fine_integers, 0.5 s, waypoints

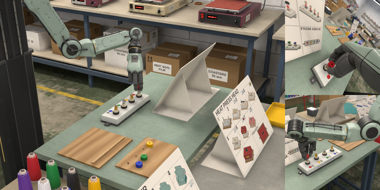R 452 339 98, 1 1 -100, 52 -86 0, 22, tips 19 36 149, 32 77 151, 8 77 150, -14 52 67. Base. Camera 1587 -1248 988, -52 74 -43, 82 57 -2
45152,33931,9848,-30224,-8445,-99,2208,1932,3584,14854,3197,7703,15070,800,7703,15017,-1416,5197,6744,0,0,0

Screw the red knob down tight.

45144,33862,9846,-26717,-16519,34,3223,1928,3117,14856,3153,8236,15028,797,8312,14937,-1315,4863,7603,11,-5,1
